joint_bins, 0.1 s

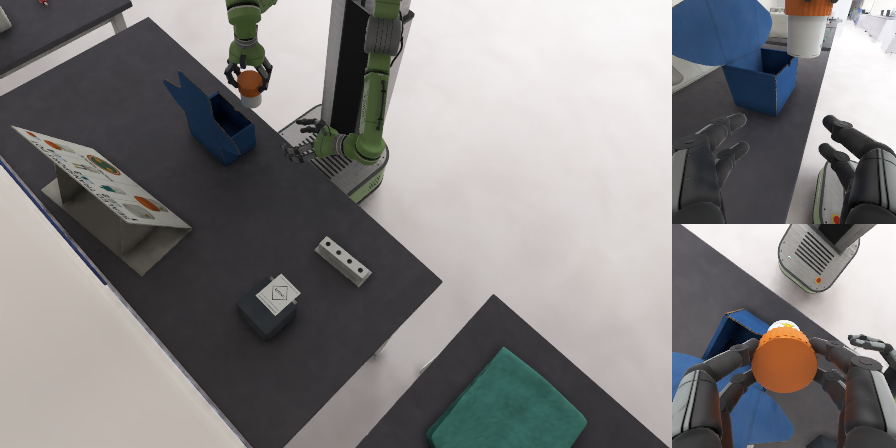R joints -33 -9 62 62 115 154 21, 438 33 226, 0 0 -100, -60 80 0, 52, tips 19 -33 146, 18 35 146, -18 35 146, -18 -34 146. L joints 41 -25 65 26 100 -119 10, 411 197 99, 32 -85 -41, -93 -36 0, 85, tips 19 51 147, 18 -50 147, -18 -50 147, -18 51 147. Torso joints 833. Base. Camera 1060 875 1372, -38 -27 -89, -71 70 9

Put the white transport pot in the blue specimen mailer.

128 128 130 127 127 130 127 74 128 128 128 128 128 128 128 128 128 128 128 128 128 127 129 130 129 127 130 173 128 127 128 128 128 128 128 128 128 128 128 128 126 128 128 128
